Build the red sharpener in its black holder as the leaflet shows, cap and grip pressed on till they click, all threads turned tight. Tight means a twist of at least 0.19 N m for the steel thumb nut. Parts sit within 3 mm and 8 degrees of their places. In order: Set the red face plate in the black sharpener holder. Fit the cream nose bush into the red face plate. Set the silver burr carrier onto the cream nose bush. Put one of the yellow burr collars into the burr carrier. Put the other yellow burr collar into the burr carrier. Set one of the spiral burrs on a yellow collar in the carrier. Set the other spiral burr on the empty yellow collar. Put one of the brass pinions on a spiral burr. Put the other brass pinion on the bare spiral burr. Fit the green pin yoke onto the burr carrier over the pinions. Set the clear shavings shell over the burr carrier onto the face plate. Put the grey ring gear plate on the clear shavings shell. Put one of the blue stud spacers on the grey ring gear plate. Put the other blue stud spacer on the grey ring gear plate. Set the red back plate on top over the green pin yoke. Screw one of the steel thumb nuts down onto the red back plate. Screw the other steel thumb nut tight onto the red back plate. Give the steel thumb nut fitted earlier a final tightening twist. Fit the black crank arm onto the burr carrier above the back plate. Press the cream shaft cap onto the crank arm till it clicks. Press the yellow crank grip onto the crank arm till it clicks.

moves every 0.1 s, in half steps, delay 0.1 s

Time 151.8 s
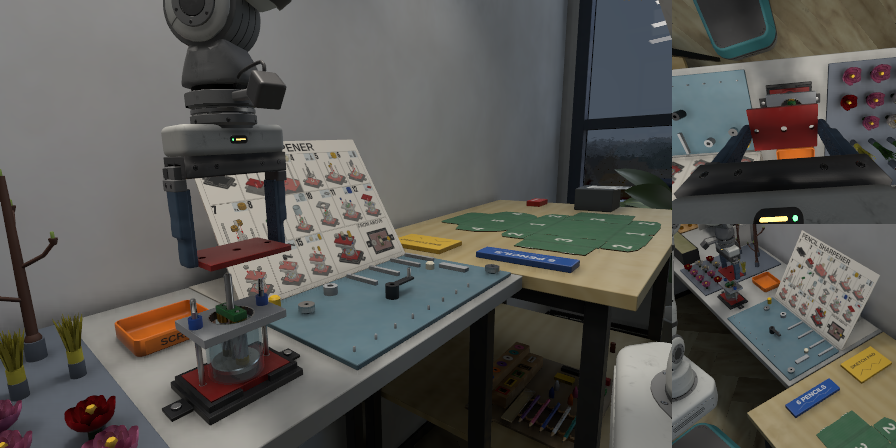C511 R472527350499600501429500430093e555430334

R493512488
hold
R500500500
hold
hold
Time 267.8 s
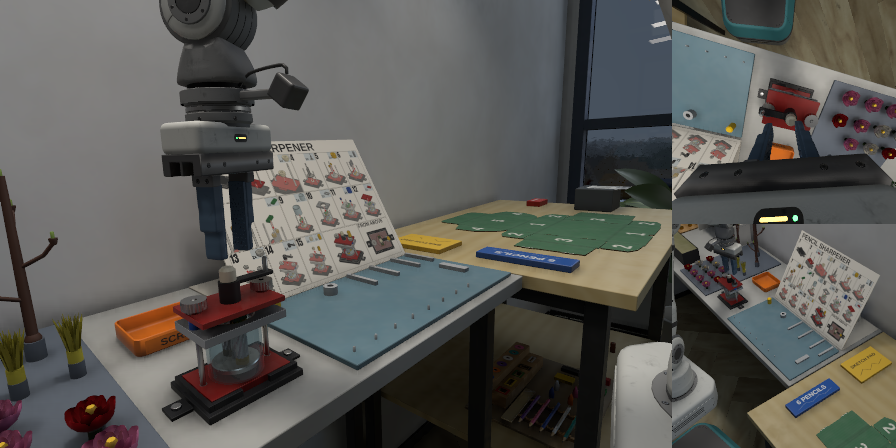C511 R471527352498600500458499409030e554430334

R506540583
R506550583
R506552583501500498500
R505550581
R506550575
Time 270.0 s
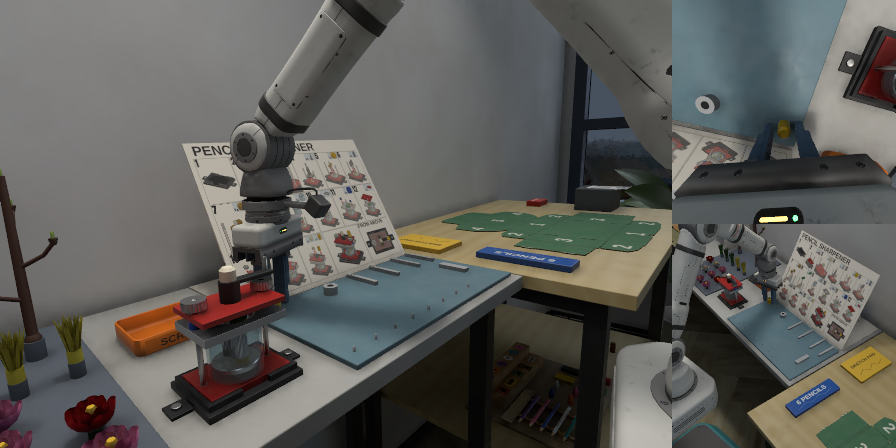C511 R474558389499600500458500409030e539442355

hold
R501500498500500500469
hold
hold
R502498501
hold
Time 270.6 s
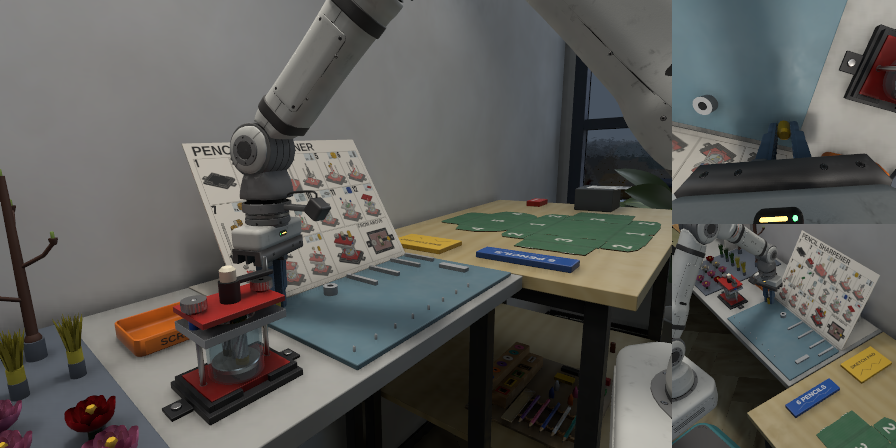C511 R474559389499600500458500409017e538443355

hold
hold
hold
R500480500
R499456496
R503430484
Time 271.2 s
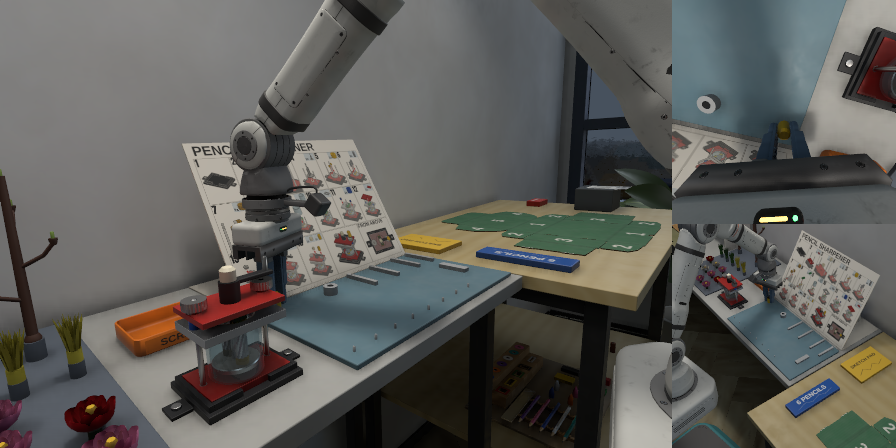C511 R474556389499600500458500409016e539442354

R506416468
R509414444
R512422426
R514432414
R513440410
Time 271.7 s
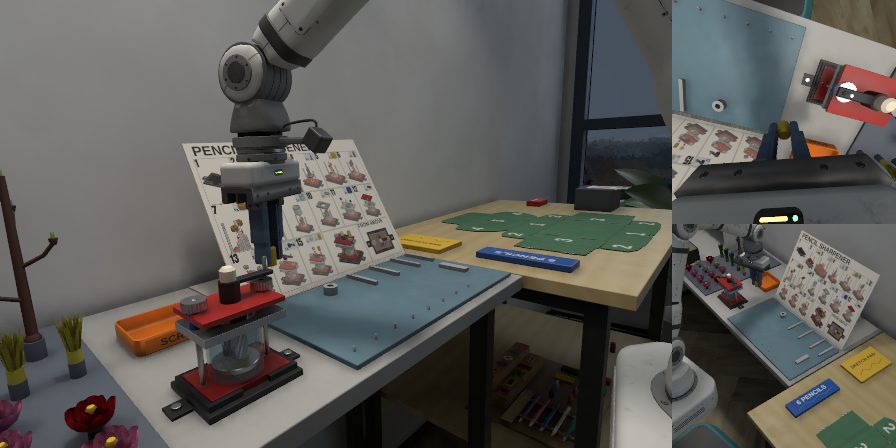C511 R476535375499600500458500409016e550433345

R512450418
R510460432
R507482450
R504502466
R503508484
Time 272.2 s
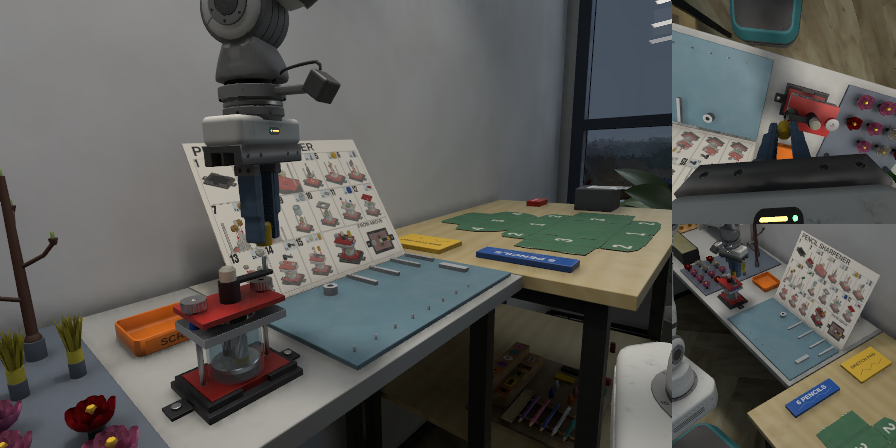C511 R478525357499600500458500409016e560428335

hold
hold
hold
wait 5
R500504500
R498510499
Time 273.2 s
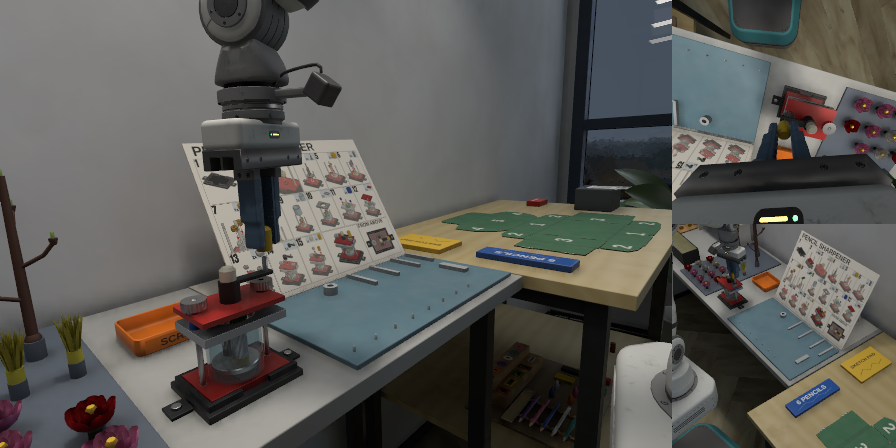C511 R479526356499600500458500409016e560428335

R498514499
R500512500
R502512501
R502512501
R500510500
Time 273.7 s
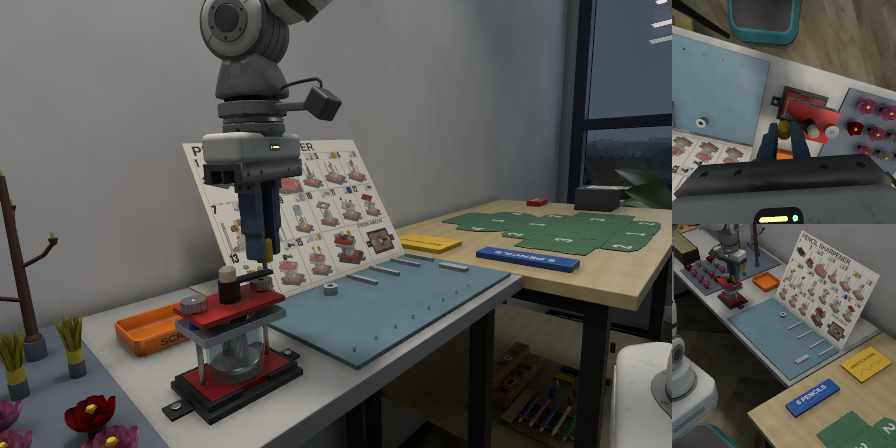C511 R479530356499600500458500409016e558429335

R500508500
R501512498
R501516498
R500516500
R500520500
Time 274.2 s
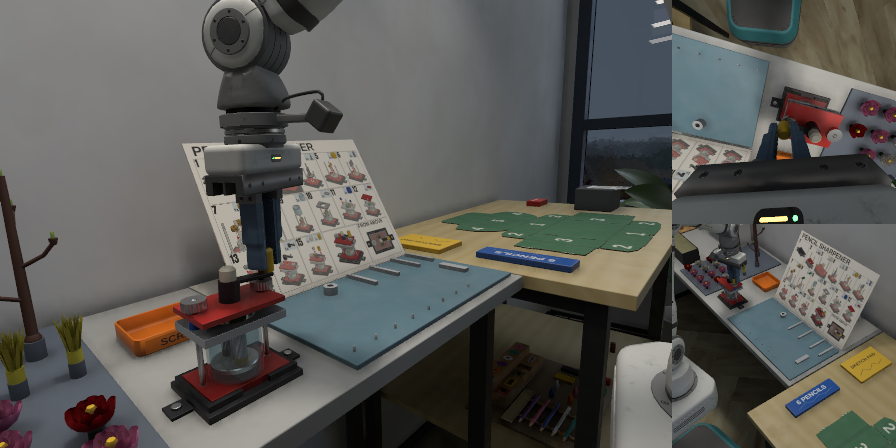C511 R479532356499600500458500409016e557429335

R500524500500500500500
R499528498
hold
R499524498
R499514498
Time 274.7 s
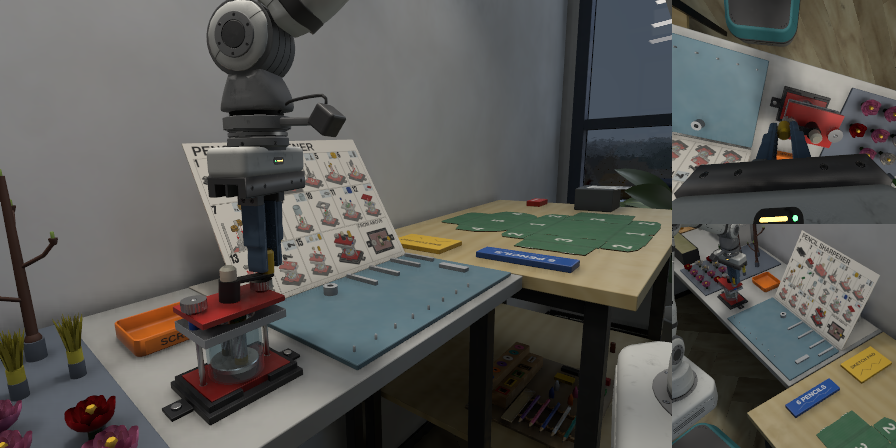C511 R479533356497600500457499410017e557429335

R499504498
R501502498
hold
hold
R500494500501500496500
R500488500504500493500
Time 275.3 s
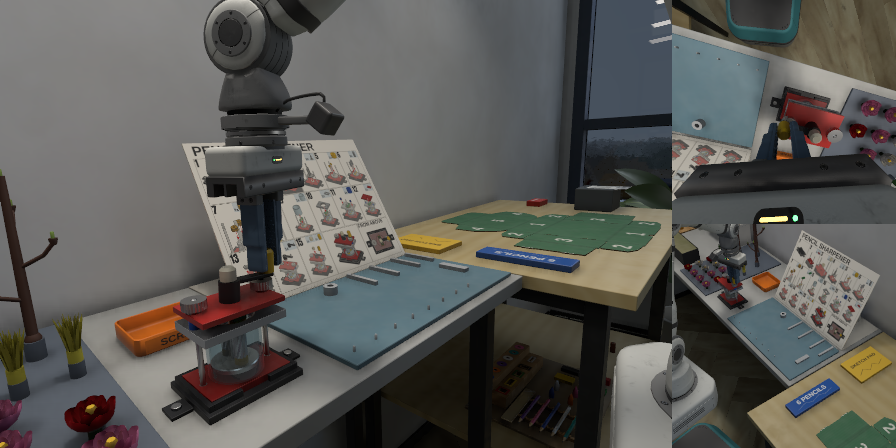C511 R479533356498600500458499409016e557429335

R500490500
hold
hold
R499500498
R497504497
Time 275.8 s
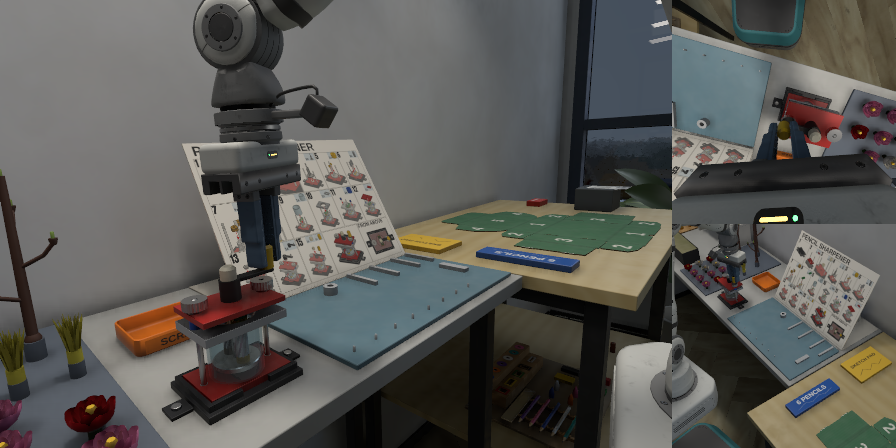C511 R479531356502600502458503409016e557429335

R497504497
R497502497
hold
R499502498500500500514
hold
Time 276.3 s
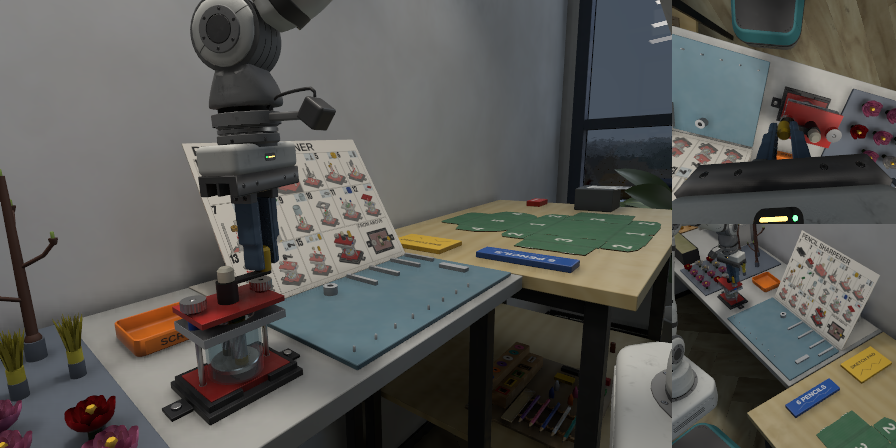C511 R478532355502600502458503409016e556429335

hold
hold
hold
hold
R500476500500500500539
R500450500
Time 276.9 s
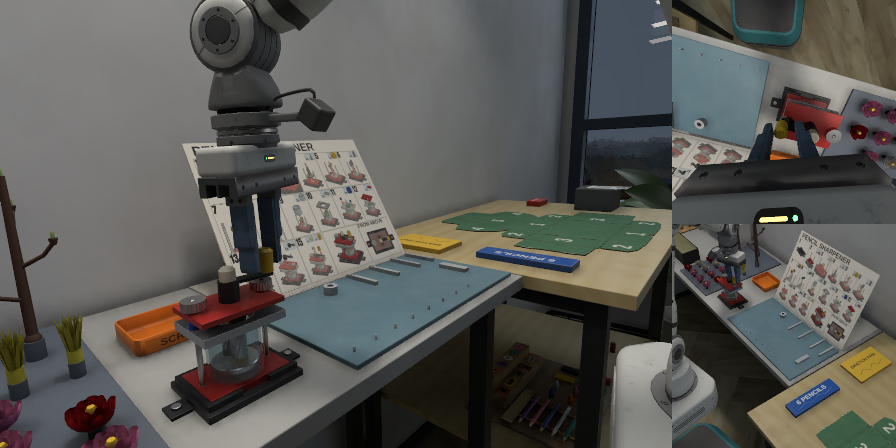C511 R478532355502600502458503409030e556429335

R502434499
R500430500
R500442500
R500460500
R500480500
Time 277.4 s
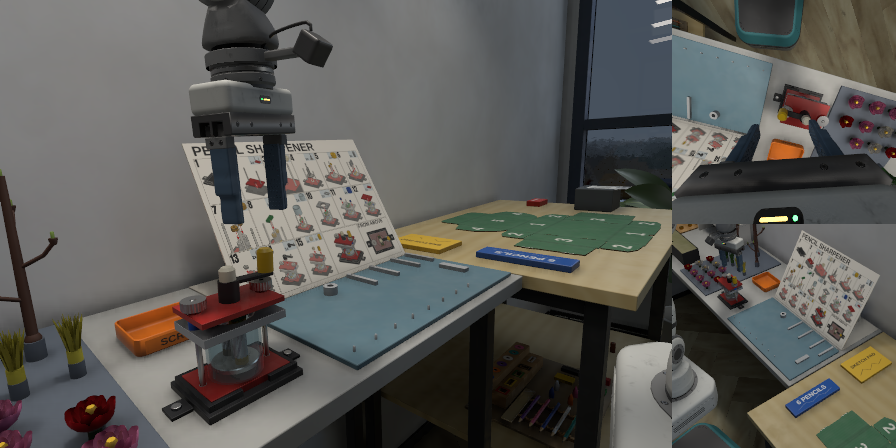C511 R478517355501600502458502409069e562427333

hold
hold
hold
hold
hold
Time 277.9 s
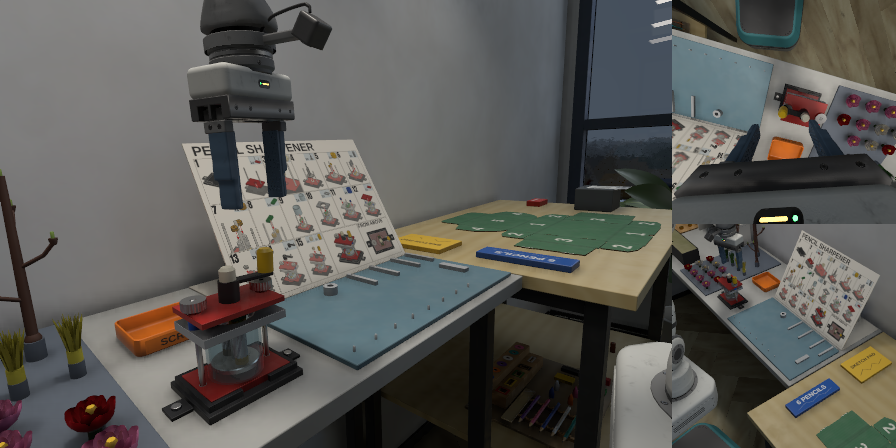C511 R478514355502600502458503409069e562427333

hold
hold
hold
hold
hold
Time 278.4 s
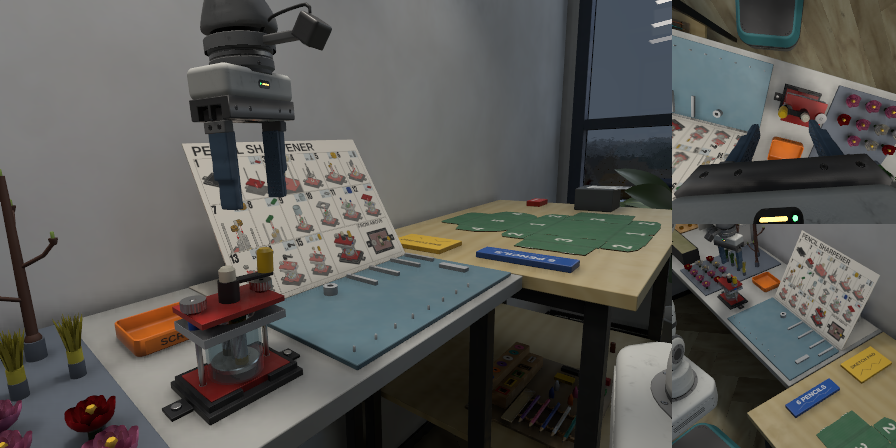C511 R478514355502600502458503409069e562427333

done
